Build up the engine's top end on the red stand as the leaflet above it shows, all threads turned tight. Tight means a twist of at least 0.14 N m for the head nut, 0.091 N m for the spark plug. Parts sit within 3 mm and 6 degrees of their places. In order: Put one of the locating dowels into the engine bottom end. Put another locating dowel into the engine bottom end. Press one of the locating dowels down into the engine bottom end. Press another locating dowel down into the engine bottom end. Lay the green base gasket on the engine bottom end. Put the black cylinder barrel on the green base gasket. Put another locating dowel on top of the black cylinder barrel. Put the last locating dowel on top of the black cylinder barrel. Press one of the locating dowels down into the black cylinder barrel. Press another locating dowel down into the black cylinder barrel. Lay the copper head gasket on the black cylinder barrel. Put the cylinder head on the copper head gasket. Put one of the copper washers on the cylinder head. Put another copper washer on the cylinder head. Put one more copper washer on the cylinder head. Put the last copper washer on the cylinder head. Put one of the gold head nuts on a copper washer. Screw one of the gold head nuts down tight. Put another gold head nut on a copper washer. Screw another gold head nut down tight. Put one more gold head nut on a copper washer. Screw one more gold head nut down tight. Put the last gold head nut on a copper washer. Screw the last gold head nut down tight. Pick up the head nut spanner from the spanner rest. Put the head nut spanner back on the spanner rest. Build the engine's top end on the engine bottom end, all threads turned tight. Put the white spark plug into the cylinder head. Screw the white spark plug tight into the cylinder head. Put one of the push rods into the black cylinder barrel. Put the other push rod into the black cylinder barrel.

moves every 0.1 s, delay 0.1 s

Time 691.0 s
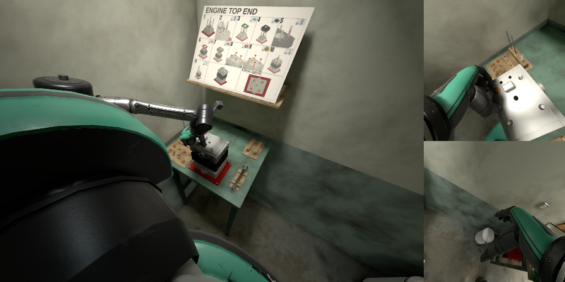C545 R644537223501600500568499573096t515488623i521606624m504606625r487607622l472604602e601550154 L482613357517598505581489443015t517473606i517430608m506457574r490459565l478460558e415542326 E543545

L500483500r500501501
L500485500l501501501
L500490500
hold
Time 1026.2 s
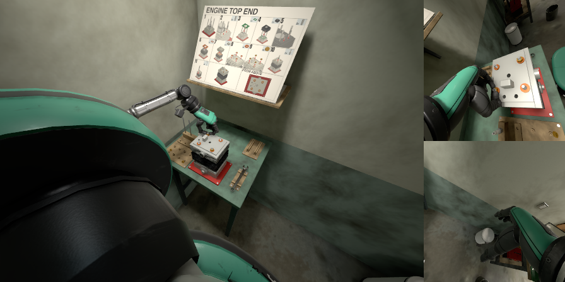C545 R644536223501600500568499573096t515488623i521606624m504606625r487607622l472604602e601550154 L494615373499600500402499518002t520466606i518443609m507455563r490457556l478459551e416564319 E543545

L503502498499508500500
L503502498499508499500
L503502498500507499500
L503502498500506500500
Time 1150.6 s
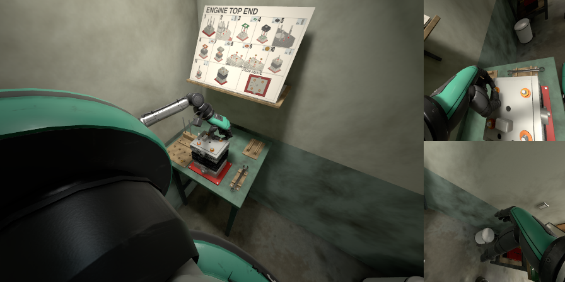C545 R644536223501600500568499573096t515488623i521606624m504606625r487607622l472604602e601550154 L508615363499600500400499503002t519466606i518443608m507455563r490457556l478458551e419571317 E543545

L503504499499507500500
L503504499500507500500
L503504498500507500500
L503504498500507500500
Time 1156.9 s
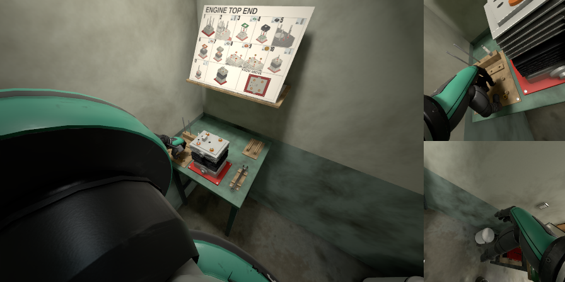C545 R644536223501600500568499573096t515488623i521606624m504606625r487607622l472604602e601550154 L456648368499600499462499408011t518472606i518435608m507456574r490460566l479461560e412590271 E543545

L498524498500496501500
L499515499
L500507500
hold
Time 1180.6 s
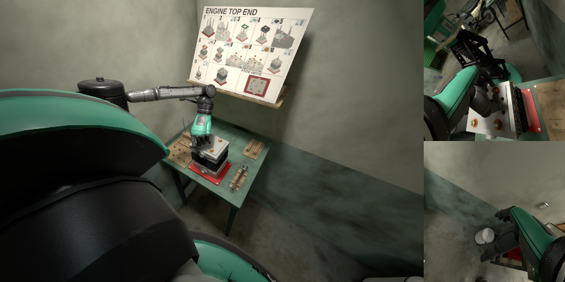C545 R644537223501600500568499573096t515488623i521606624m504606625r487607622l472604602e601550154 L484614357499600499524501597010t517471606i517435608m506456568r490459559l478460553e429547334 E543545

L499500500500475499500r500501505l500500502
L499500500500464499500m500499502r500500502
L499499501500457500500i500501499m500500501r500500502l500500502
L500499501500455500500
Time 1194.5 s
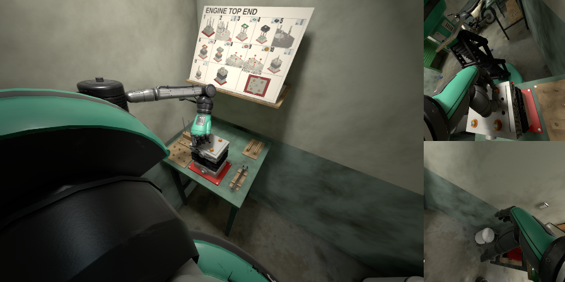C545 R644537223501600500568499573096t515488623i521606624m504606625r487607622l472604602e601550154 L483614357500600499524501597003t518466606i518441609m506455563r490457556l478458551e429547334 E543545

Lt500503500i500497500
Lt500503500i499494499m500501504r500501504l501502502
L500500499i499495499m500500506l500501503
Li500498499m500500506r500503504l501502505
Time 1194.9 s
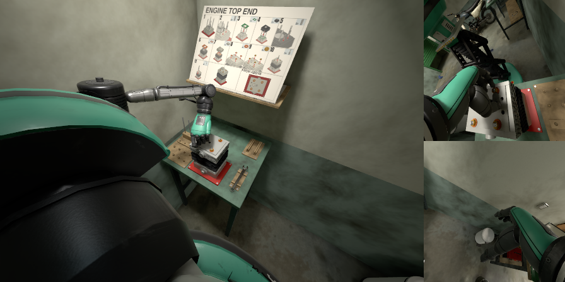C545 R644537223501600500568499573096t515488623i521606624m504606625r487607622l472604602e601550154 L483614357500600499524501597008t518470606i518437609m506456564r490458557l478459552e429547334 E543545

Lm500500506r500501505l500501504
L500500500500495500500i500501500m500501505r500501505
L500500500500485500500r500499503l500500502
L500500501500471500500m500500502r500500502
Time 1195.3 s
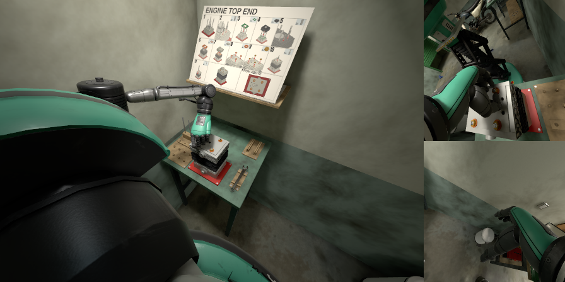C545 R644537223501600500568499573096t515488623i521606624m504606625r487607622l472604602e601550154 L483614357500600499522501598010t518471606i518435608m506456572r490460564l478460557e429547334 E543545

L500500501500458500500l501500502
L499500500500450499500
L499499500500448499500r500500501
L499499501500447499500
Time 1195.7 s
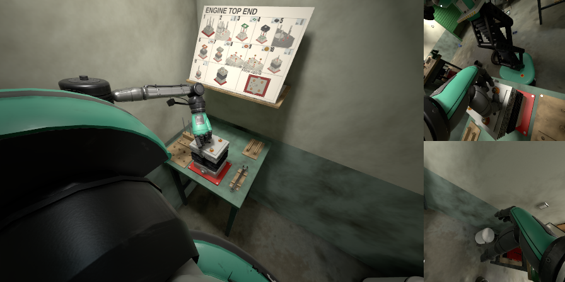C545 R644537223501600500568499573096t515488623i521606624m504606625r487607622l472604602e601550154 L484614357499600499470501595010t518471606i518435608m506457574r490460565l479461559e421544330 E543545

L500499500500447500500
L499499500500447500500
L499499500500447499500e472475472
L499499500500452499500
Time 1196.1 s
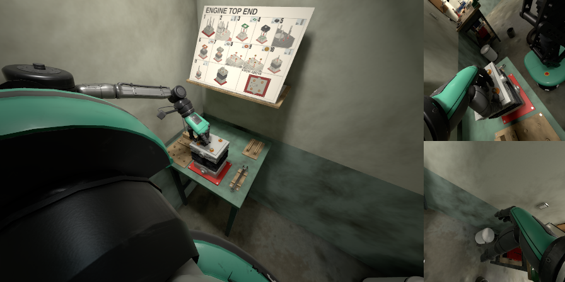C545 R644537223501600500568499573096t515488623i521606624m504606625r487607622l472604602e601550154 L484614357499600499413499550010t518471606i518435608m506457574r490460566l479460559e409534321 E543545

L500500501501462499500
L500501500500476499500t500495500i501505500
hold
L500501500500497500500i501505500
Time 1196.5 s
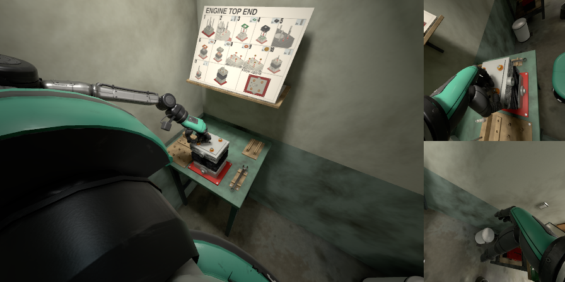C545 R644537223501600500568499573096t515488623i521606624m504606625r487607622l472604602e601550154 L484614358500600500400500497008t518470606i518436608m506457574r490460566l479460559e402527314 E543545

Li500505500
Lt499503500i500505500
Lt500502499i500501499
Lt500499499i500503498m500500499r500500499
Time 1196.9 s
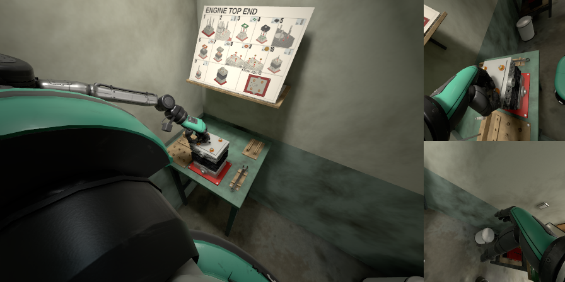C545 R644537223501600500568499573096t515488623i521606624m504606625r487607622l472604602e601550154 L484614357500600500400500494003t518467607i518442609m506457574r490460566l479460559e402526313 E543545

Lt501497499i501503498m500500497r500500497l500500498
Lt501496499i501504498
Lt500496498i501505498m500500497r500500497l500500497
L500501500500506500500t500495498i501506497m500500497r500500497
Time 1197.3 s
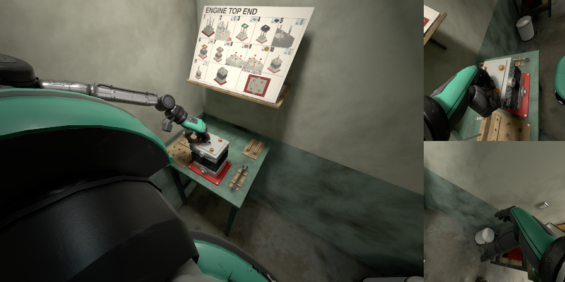C545 R644537223501600500568499573096t515488623i521606624m504606625r487607622l472604602e601550154 L484614357500600500400500494003t518467606i519442608m506456571r490460563l479460557e402526313 E543545

L500501500500516500500i501507497m500500497r500500497l501499498
L500501500500529501500t500495497m500500497r500500497l501499498
L500502500500542501500
L500502500500550500500t501495497m500500497r500499497l500500498
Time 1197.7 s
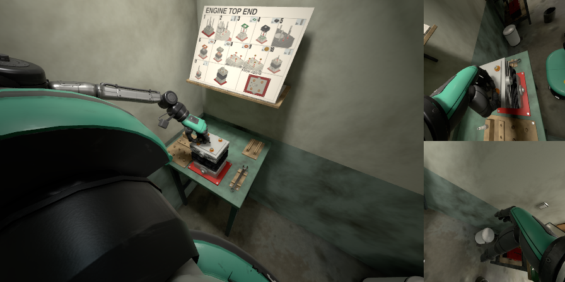C545 R644537223501600500568499573096t515488623i521606624m504606625r487607622l472604602e601550154 L484614357499600500402499522002t517467606i519442608m506456568r490460560l479459554e404529315 E543545

L500501500500554500500
L500501500500554500500m500500497r500499498l500500498
L500501500499554500500
L500501500499554500500
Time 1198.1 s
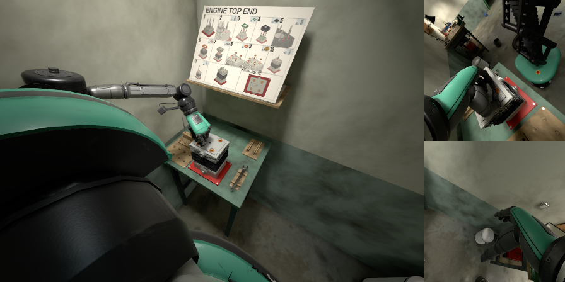C545 R644537223501600500568499573096t515488623i521606624m504606625r487607622l472604602e601550154 L483614357500600500443500582002t518467606i518442608m506456564r490459557l479459552e413538325 E543545

L500501500500554500500m500499499r499499499l500499499
L500501500500548500500
L501501500500538501500
L501501500500525501500
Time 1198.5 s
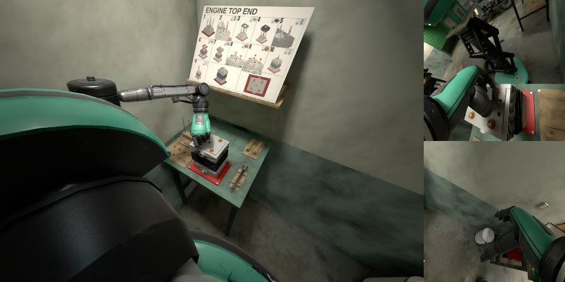C545 R644537223501600500568499573096t515488623i521606624m504606625r487607622l472604602e601550154 L483614357501600499508501600003t518467606i518442608m506455563r490458556l478458551e426546333 E543545

L501501500500512500500
hold
hold
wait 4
Lt500497499i501504499
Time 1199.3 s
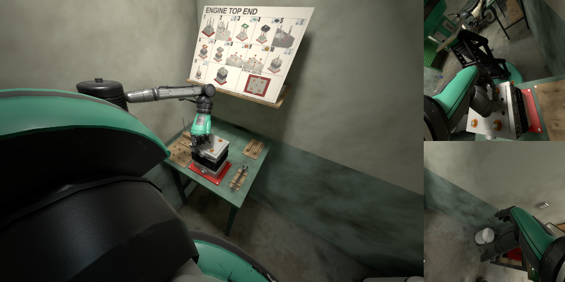C545 R644537223501600500568499573096t515488623i521606624m504606625r487607622l472604602e601550154 L483614357500600499524501597003t518467606i518442608m506455563r490458556l478458551e429547334 E543545

Lt501500500i500501500
Lt500501500i500499500
Lt500502500i500498500
Lt500503501i500497500
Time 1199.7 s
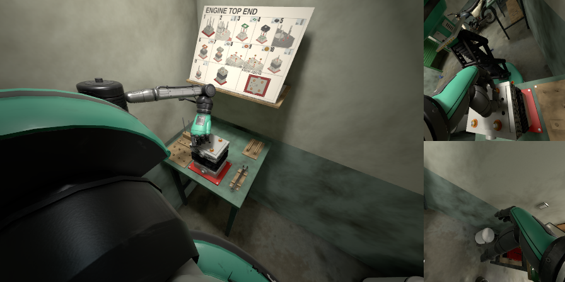C545 R644537223501600500568499573096t515488623i521606624m504606625r487607622l472604602e601550154 L484614357500600499524501597004t518467606i519441608m506455563r490458556l478458551e429547334 E543545

Lt500503500i500497500
Li499496500
Li499496500m500501504r500500502l500501501
Lt499500500i499498500m500502507r500502506l501502505
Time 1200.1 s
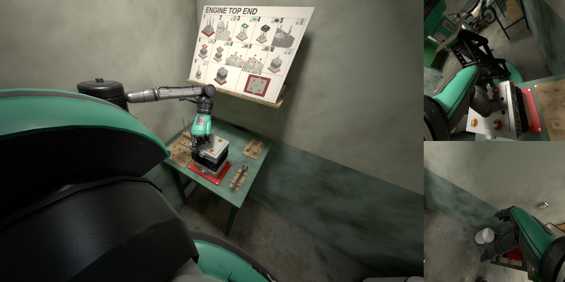C545 R644537223501600500568499573096t515488623i521606624m504606625r487607622l472604602e601550154 L484614357500600499524501597009t518470606i518437608m506455563r490458556l478458551e429547334 E543545

Lm500501507l500501504
L500500500500495500500m500500506r500500503l500501503
L500500500500487500500m500499504r500500502l500500502
L499500501500475500500r500500502
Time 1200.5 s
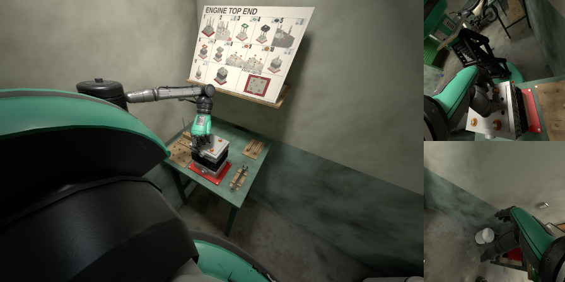C545 R644537223501600500568499573096t515488623i521606624m504606625r487607622l472604602e601550154 L484614357500600499519501598009t517470606i517435608m506457572r490459562l478460556e429547334 E543545

L499499501500463500500m500500502r500500502l501500502
L499499501500456500500r500500502
L500500500500454500500r500500502l500500502
L500500500500454500500
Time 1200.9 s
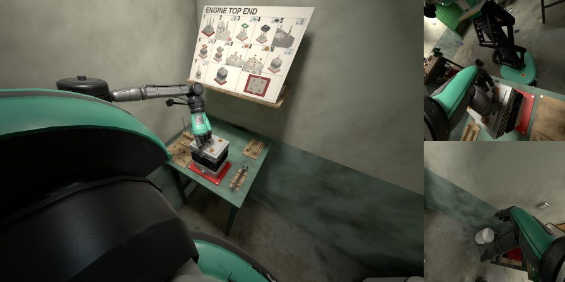C545 R644537223501600500568499573096t515488623i521606624m504606625r487607622l472604602e601550154 L484614357499600499468501595009t517470606i517435608m506457574r490460565l479461558e422544330 E543545

L500499500500453499500l500500501
L499499500500458499500
L499499500500467499500
L500499500500479499500t500495500i501505500
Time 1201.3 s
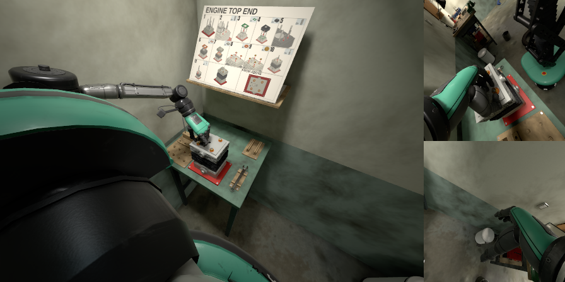C545 R644537223501600500568499573096t515488623i521606624m504606625r487607622l472604602e601550154 L484614357499600499419500559009t517470606i517435608m506457574r490460566l478461559e411536323 E543545

L500500500500490499500
Li500506500
Li500506500
Lt500503500i500501500
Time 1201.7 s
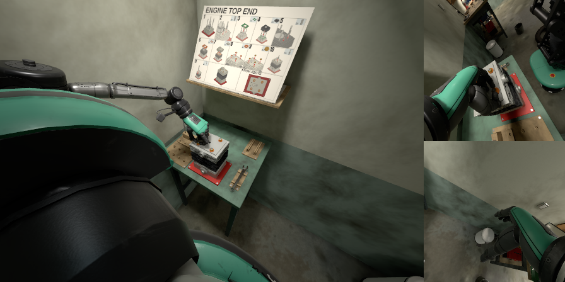C545 R644537223501600500568499573096t515488623i521606624m504606625r487607622l472604602e601550154 L484614357500600499412500548002t517466606i518441609m506457574r490460566l478461559e408533320 E543545

Lt500501499i500502498m500500499
Lt501497498i501504497m500500497r500500497l501500498
Lt501495497i501506496
Lm500500497r500500497l501499497
Lt500495498i501507497m500500497r500500497
L500499500500505500500m500500497l501500498
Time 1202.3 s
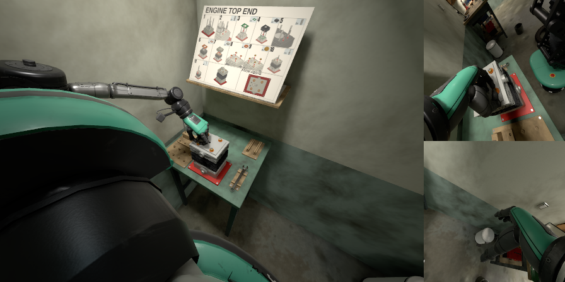C545 R644537223501600500568499573096t515488623i521606624m504606625r487607622l472604602e601550154 L484614357500600499412500548002t518466605i518442608m507457571r490460563l479460557e408533320 E543545

L500500500500514500500m500500497r500500497l500500498
L500500500500525500500m500500497l500500498
L500500500500536500500m500500497r500499497l500500498
L500500500500544500500
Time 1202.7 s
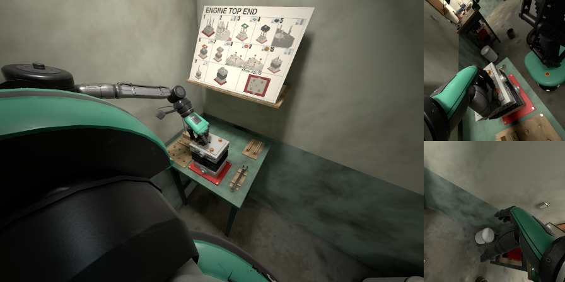C545 R644537223501600500568499573096t515488623i521606624m504606625r487607622l472604602e601550154 L484614357500600499422501563001t518466606i518442608m507457567r490460560l479460554e411536323 E543545

L500500500500547500500m500499497r500499498l500499498e529518520
L500500500500547501500
L500500500501547501500
L500501500500541500500m500499499r500499499l500499499
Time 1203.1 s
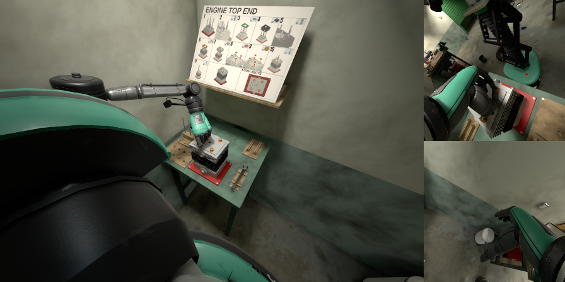C545 R644537223501600500568499573096t515488623i521606624m504606625r487607622l472604602e601550154 L483614357500600499475501597002t518466606i518442608m507456563r490459557l478459552e422543331 E543545

L500501500500532500500
L500500500500521500500
L500500500500510500500
hold
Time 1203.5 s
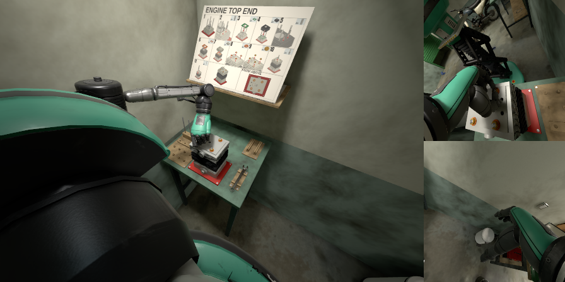C545 R644537223501600500568499573096t515488623i521606624m504606625r487607622l472604602e601550154 L483614357500600499522501598002t518466606i518442608m507455563r490458556l478458551e429547334 E543545

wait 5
Lt500498499i501504498
Lt501500500i500501500
Lt500501500i500499500
Lt500502500i500498500
Lt500503501i500497500
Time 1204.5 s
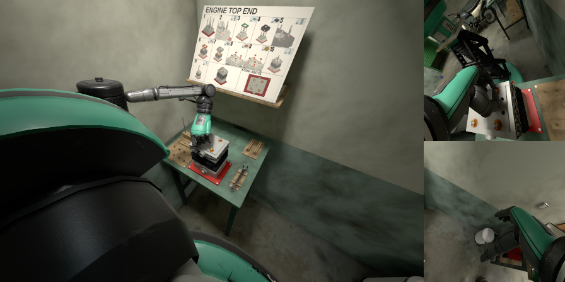C545 R644537223501600500568499573096t515488623i521606624m504606625r487607622l472604602e601550154 L483614357500600499524501597003t518466606i518441609m507455563r490458556l478458551e429547334 E543545

Lt500503500i500497500
Lt499503500i499495499m500501504r500501502l501502502
Lm500502507r500502506l500501503
Li500498499m500502507l501502506
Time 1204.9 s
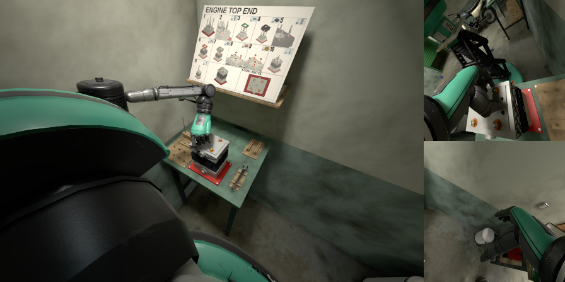C545 R644537223501600500568499573096t515488623i521606624m504606625r487607622l472604602e601550154 L483614357500600499524501597009t518470606i518436608m507456565r490459558l478459552e429547334 E543545

Lm500500506l500501504
L500500500500495500500m500500505r500500502
L500500500500485500500r500500502l500500502
L500500500500471500500r500500502
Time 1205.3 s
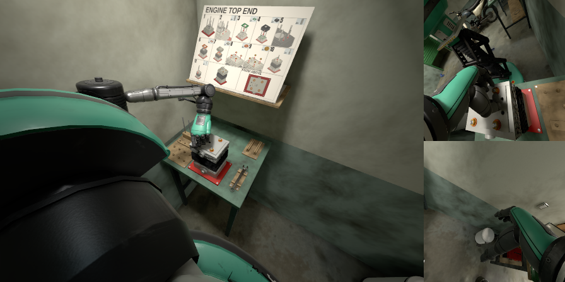C545 R644537223501600500568499573096t515488623i521606624m504606625r487607622l472604602e601550154 L484614357500600499519501598010t517471606i518435607m507457573r490460563l478460557e429547334 E543545

L499500501500458500500r500500502
L499500501500451500500r500500502l501500501
L499499501500448500500
L500499500500447500500
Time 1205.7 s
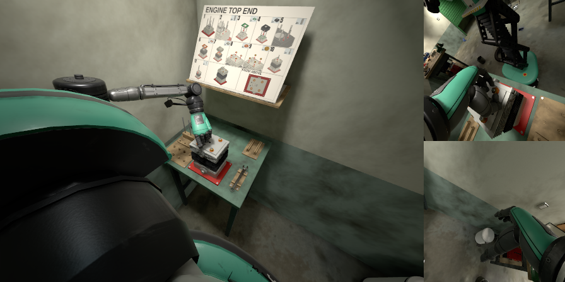C545 R644536223501600500568499573096t515488623i521606624m504606625r487607622l472604602e601550154 L484614357500600499461500592010t517471606i518435607m507457574r490460565l479461559e421544330 E543545

L500499500500446499500l500500501
L499499500500447499500
L499499500500447499500e473474473
L499500500500452500500
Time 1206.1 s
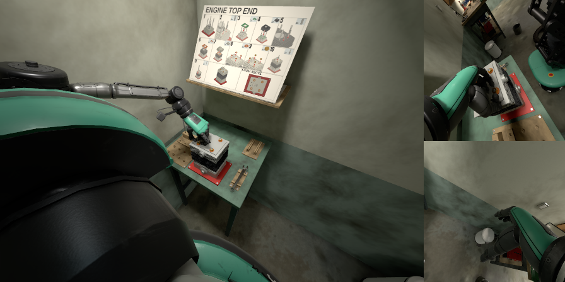C545 R644537223501600500568499573096t515488623i521606624m504606625r487607622l472604602e601550154 L484614357499600499409500541010t517471606i518435607m507457574r490460566l479461560e409534321 E543545

L499500501501462499500
L500501500500476499500t500495500i500505500
L500501501500489500500
Li500505500
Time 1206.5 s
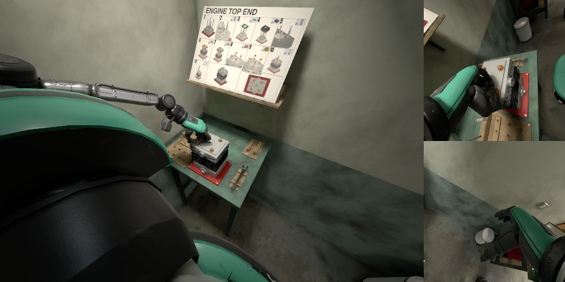C545 R644537223501600500568499573096t515488623i521606624m504606625r487607622l472604602e601550154 L484614357500600499400500496006t517468606i518438608m507457574r490460566l479461560e402527314 E543545

Lt500502500i500505500
Lt500503500i500505500
Li500505500
L499501500500500500500t500499500i500501499
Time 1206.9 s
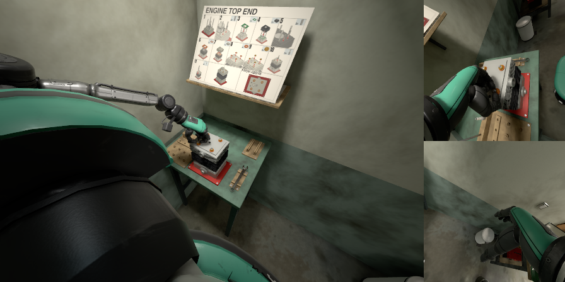C545 R644537223501600500568499573096t515488623i521606624m504606625r487607622l472604602e601550154 L484614357500600500400500495004t517469606i518442608m507457574r490460566l479461560e402526313 E543545

Lt501496499i501503498m500499498r500500498l500500498
Lm500500497r500500497
Lt501496498i501504498m500500497r500500497l500500497
Lt500496498i500505498m500500497r500500497
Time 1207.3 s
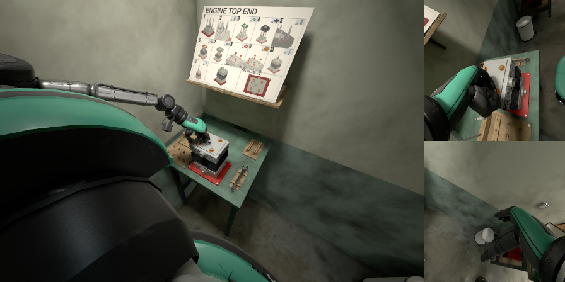C545 R644537223501600500568499573096t515488623i521606624m504606625r487607622l472604602e601550154 L484614357500600500400500495003t518467606i519442608m507457572r490460564l479461558e402526313 E543545

Li501506497m500500497r500500497l501499498
L499502500500506500500t500495498i501507497m500500497r500500497l501499498
L499502500500516500500t501495497m500500497r500500497l501499498
L500502500500529501500
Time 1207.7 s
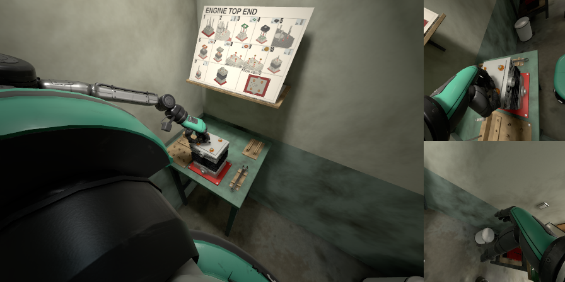C545 R644537223501600500568499573096t515488623i521606624m504606625r487607622l472604602e601550154 L484614358500600500400500500002t517467606i518442608m507456568r490460560l479460555e402527313 E543545

L500502500500542501500m500500497r500499498l500500498
L500502500500550500500
L500502500499553500500m500499497r499499498l500500498
L500502500500554500500
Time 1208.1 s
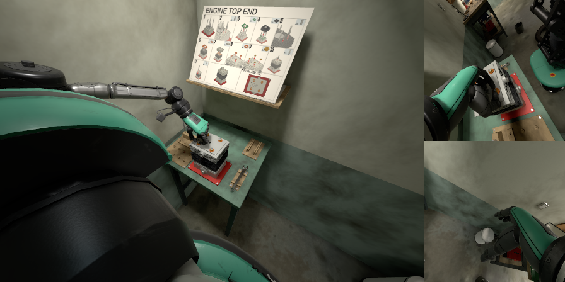C545 R644537223501600500568499573096t515488623i521606624m504606625r487607622l472604602e601550154 L484614357500600500417500555002t518467606i518442608m507456565r491459558l479459553e408534320 E543545

L500502500500554500500
L500502500500554500500r500499499l500499499
L500502500500554501500
L500502500500548501500
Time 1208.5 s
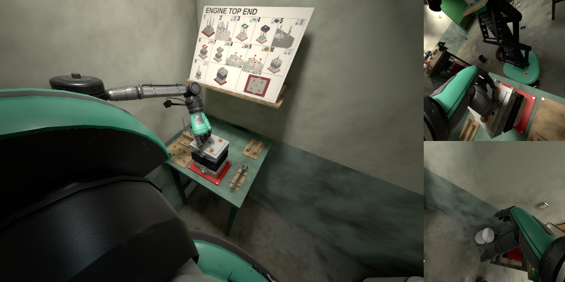C545 R644537223501600500568499573096t515488623i521606624m504606625r487607622l472604602e601550154 L484614357500600500477500597003t518467606i518442608m507455563r490458556l478459551e420543330 E543545

L500502501499538500500
L500502501499525500500
L500502501500512500500
hold
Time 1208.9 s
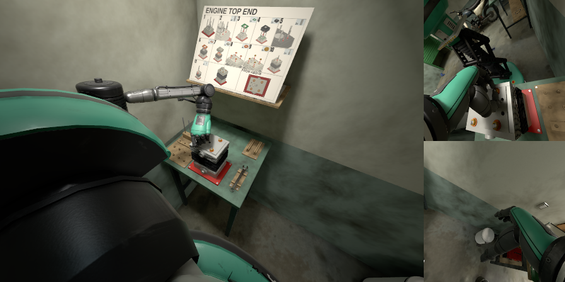C545 R644537223501600500568499573096t515488623i521606624m504606625r487607622l472604602e601550154 L483614357500600499523501597003t518467606i518442608m507455563r490458556l478458551e429547334 E543545

L500502501500501500500
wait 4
Lt500497499i501504499
Lt501500500i500501500
Lt500501500i500499500
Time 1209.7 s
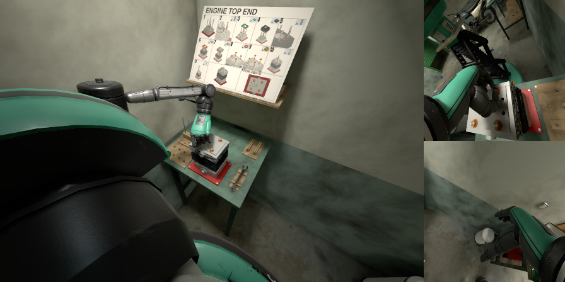C545 R644537223501600500568499573096t515488623i521606624m504606625r487607622l472604602e601550154 L483614357500600499524501597003t518467606i518442608m507455563r490458556l478458551e429548334 E543545

Lt500502500i500498500
Lt500503500i500497500
Lt500503500i499497500
Li499496500
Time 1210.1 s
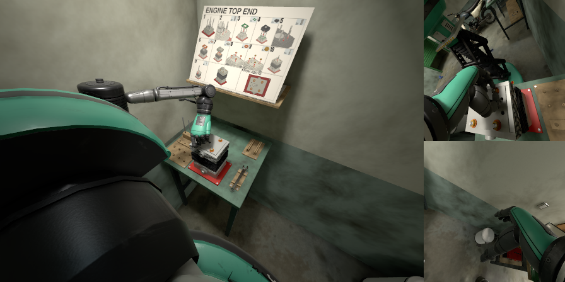C545 R644537223501600500568499573096t515488623i521606624m504606625r487607622l472604602e601550154 L483614357500600499524501597006t518469606i518440608m507455563r490458556l478458551e429548334 E543545

Lm500500501
Li500498500m500501505r500502503l500500503
L500499500m500500506r500502506l500501504
L500499500500495500500m500500506r500501505l501502506
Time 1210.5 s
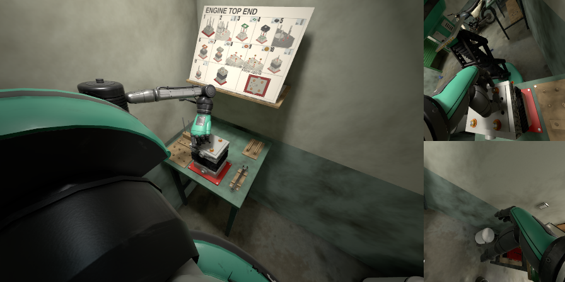C545 R644537223501600500568499573096t515488623i521606624m504606625r487607622l472604602e601550154 L483614357500600499524501597010t518471606i518436608m507456565r490459557l478458552e429548334 E543545

L500499500500486500500m499500506r500500503
L500500500500474500500r500500502l500500502
L500500500500463500500m500500503r500500502l500500502
L499500500500456500500r500500502
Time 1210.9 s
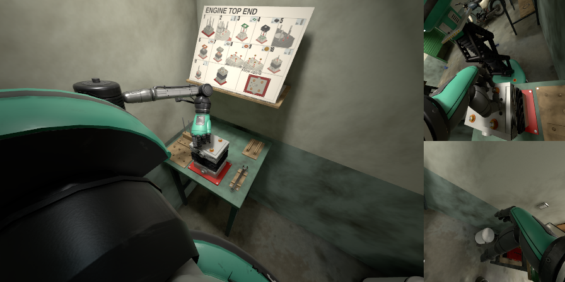C545 R644537223501600500568499573096t515488623i521606624m504606625r487607622l472604602e601550154 L484614357500600499506501600010t518471606i518436608m506456573r490460563l479460558e427547333 E543545

L499499501500453500500m500500501r500500502
L500499501500453499500r500500502l500501501
L500500500500453499500
L500500500500458499500
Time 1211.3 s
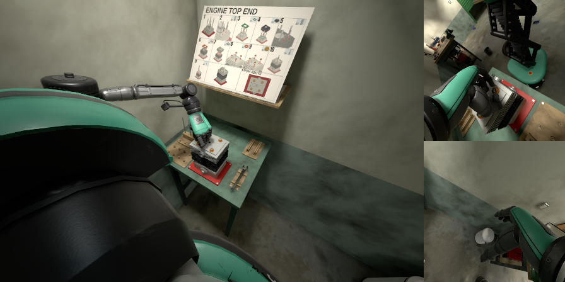C545 R644537223501600500568499573096t515488623i521606624m504606625r487607622l472604602e601550154 L484614357499600499445500584010t518471606i518436608m506456574r490460565l478461559e416541327 E543545

L499499500500466499500
L499499500500478500500t500495500i501505500
L500500500500490500500
Li500505500
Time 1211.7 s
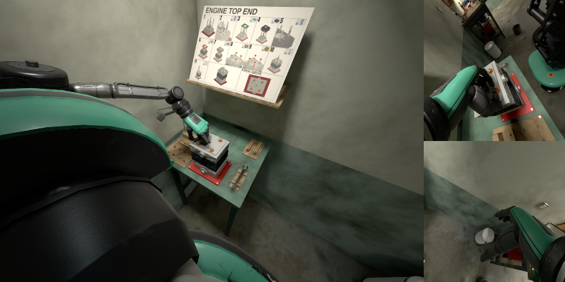C545 R644537223501600500568499573096t515488623i521606624m504606625r487607622l472604602e601550154 L484614358499600499412500548008t518470606i518437608m506456574r490460566l478461560e408533321 E543545

Li500505500
Lt499503500i500505500
Lt500502499i500501499
Lt500498498i500503497m500500498r500500499l501500498
